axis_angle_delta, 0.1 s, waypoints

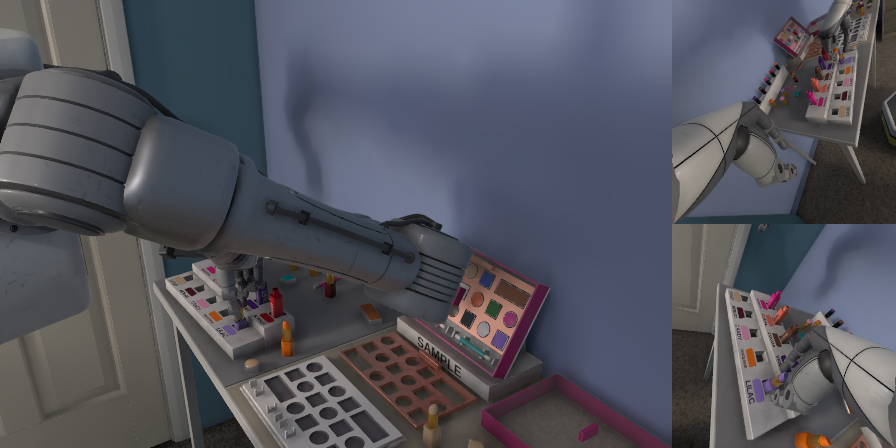R 442 101 63, 2 1 -100, 79 61 2, 18, tips 15 27 134, 17 74 135, 7 48 75, -11 45 67. L 524 501 161, 0 0 -100, -56 83 0, 14, tips 15 -29 135, 17 -73 135, 7 -47 80, -11 -43 71. Camera -79 -683 614, 64 66 -39, 71 -71 -3

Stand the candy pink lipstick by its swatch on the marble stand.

right position: -0.7 -2.1 4.0; rotation: 0.31 0.64 -0.71 0.4; gripper: 1.6; thumb: 0.0 0.0 0.0; index: 0.0 0.0 0.0; middle: 0.0 0.0 0.5; ring: 0.0 -0.2 0.4
left position: 0.0 0.0 0.0; gripper: 1.5; thumb: 0.0 0.0 0.0; index: -0.1 0.0 -0.1; middle: 0.0 0.0 0.0; ring: 0.0 0.0 0.0
